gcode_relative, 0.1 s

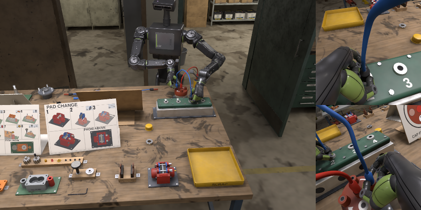R 470 181 112, 36 67 -64, 88 -48 0, 3, tips 21 36 105, 19 62 107, 6 45 63, -10 43 56, -22 42 50. L 627 292 106, 18 -52 -83, -95 -32 -1, 5, tips 20 -34 105, 18 -63 107, 6 -45 63, -10 -43 56, -22 -42 51. Base. Camera 2204 424 1106, -81 -19 -55, -22 98 0

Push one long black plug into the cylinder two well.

T1 G91 G1 X-0.2 Y0.0 Z0.9 A0.0 B0.0 C0.0 S0.3
T2 G91 G1 X-0.1 Y0.1 Z0.9 A0.0 B0.0 C0.0 S0.0
